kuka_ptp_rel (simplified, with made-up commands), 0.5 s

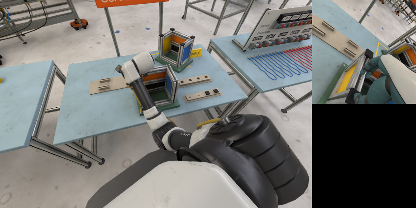R joints 24 0 104 -12 -94 17, 519 -264 258, -1 1 -100, 93 -36 -1, 43, tips 15 18 124, 24 76 125, 6 76 125, -10 40 66, -22 39 59. Torso joints 455. Base. Head -35 55. Camera 44 -41 767, 47 -33 -82, -57 -82 0

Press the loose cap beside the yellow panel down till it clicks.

PTP_REL {A1 2.73, A2 -0.42, A3 2.66, A4 -0.54, A5 -5.07, A6 -1.31}
GRIP(43.5)
SET_thumb({thumb_x -1.3, thumb_y -0.1, thumb_z 1.0})
